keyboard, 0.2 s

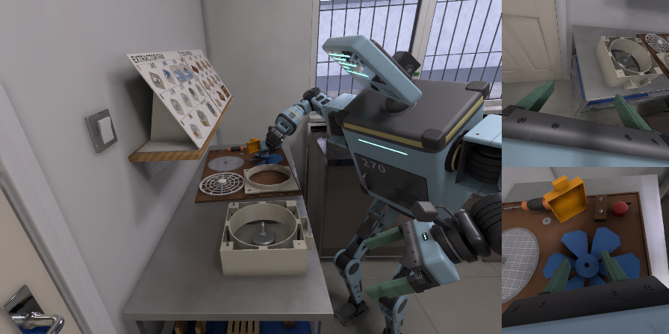R 52 554 1333, -22 72 66, 95 0 31, 57. L 209 387 353, -71 64 28, 36 -1 93, 110. Base. Camera 606, -3 43 90, 100 6 0

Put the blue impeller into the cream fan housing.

R> f7
